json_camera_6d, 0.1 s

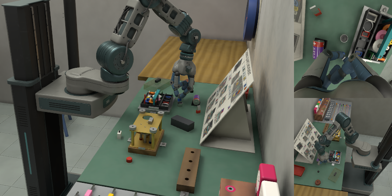R 149 -18 1506, -14 95 28, -73 -29 62, 6, tips 0 -11 157, -23 0 98, 0 14 157, -21 0 124. Base. Camera 617, 2 -92 -40
{"arm": {"position": [0.149, -0.018, 1.506], "rotation": [-0.668, 0.117, -0.735, -0.731, -0.286, 0.619], "gripper": 0.006, "thumb": [0.000, -0.011, 0.157], "index": [-0.023, 0.000, 0.098], "middle": [0.000, 0.014, 0.157], "ring": [-0.021, 0.000, 0.124]}, "base": [0.000, 0.000, 0.000]}

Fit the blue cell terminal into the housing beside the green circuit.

{"arm": {"position": [0.149, -0.018, 1.506], "rotation": [-0.668, 0.117, -0.735, -0.731, -0.286, 0.619], "gripper": 0.002, "thumb": [0.000, -0.011, 0.157], "index": [-0.023, 0.000, 0.098], "middle": [0.000, 0.011, 0.156], "ring": [-0.021, 0.000, 0.124]}, "base": [0.000, 0.000, 0.000]}
